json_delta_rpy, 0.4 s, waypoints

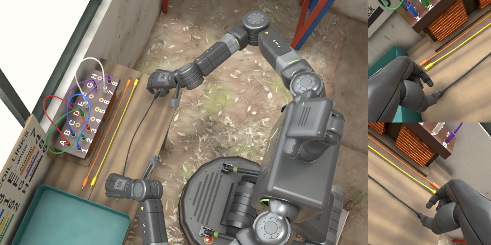R 497 -185 61, 0 0 -100, 100 0 0, 7, tips 15 31 125, 15 64 125, 6 44 74, -10 40 66, -22 39 60. L 498 192 61, 0 0 -100, -100 1 0, 6, tips 15 -32 124, 15 -62 125, 6 -44 74, -10 -40 66, -21 -39 60. Base. Camera 341 439 1509, 1 -35 -94, -94 -32 10

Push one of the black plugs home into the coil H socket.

{"right": {"position": {"x": 0.6, "y": -12.7, "z": -5.0}, "rotation": {"roll": 7.6, "pitch": -0.2, "yaw": -0.7}, "grip": 0.00, "thumb": {"thumb_x": 0.0, "thumb_y": 5.0, "thumb_z": 0.0}, "index": {"index_x": 1.0, "index_y": -4.2, "index_z": 0.4}, "middle": {"middle_x": -0.6, "middle_y": 0.3, "middle_z": -0.1}, "ring": {"ring_x": 0.5, "ring_y": -0.2, "ring_z": -0.2}, "little": {"little_x": 0.5, "little_y": 0.1, "little_z": 0.8}}, "left": {"position": {"x": 1.2, "y": -52.6, "z": 10.1}, "rotation": {"roll": 0.0, "pitch": -0.2, "yaw": -0.1}, "grip": 0.00, "thumb": {"thumb_x": 0.0, "thumb_y": -2.4, "thumb_z": -0.2}, "index": {"index_x": 0.1, "index_y": 1.4, "index_z": -0.2}, "middle": {"middle_x": -0.1, "middle_y": 0.3, "middle_z": -0.2}, "ring": {"ring_x": -0.1, "ring_y": 0.4, "ring_z": -0.5}, "little": {"little_x": 0.3, "little_y": 0.0, "little_z": 0.1}}, "base": {"forward": -0.2, "left": -0.2, "turn_left": 0.0}}
